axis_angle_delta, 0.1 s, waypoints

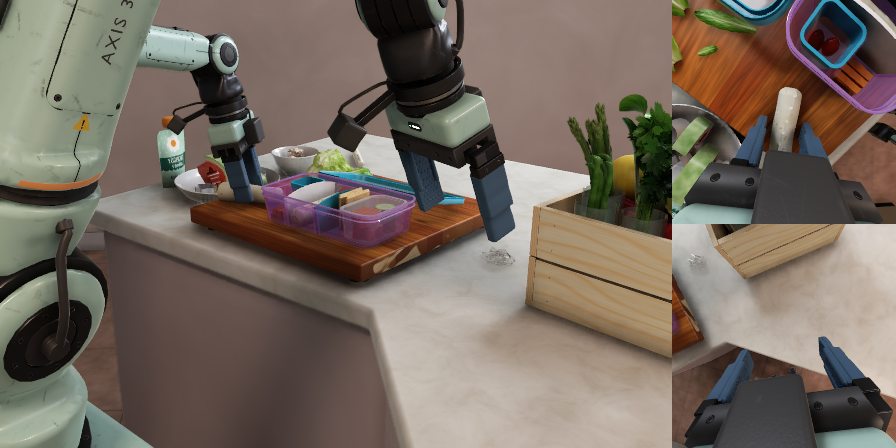R 406 -241 195, 36 -9 -93, -25 -97 -1, 94. L 597 308 58, 16 -15 -98, -86 -50 -7, 47. Camera -221 -660 443, 69 65 -33, 69 -73 0

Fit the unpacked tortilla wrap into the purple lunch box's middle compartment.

right position: 0.1 0.0 0.0; gripper: 9.4
left position: 0.0 0.0 0.0; gripper: 2.3
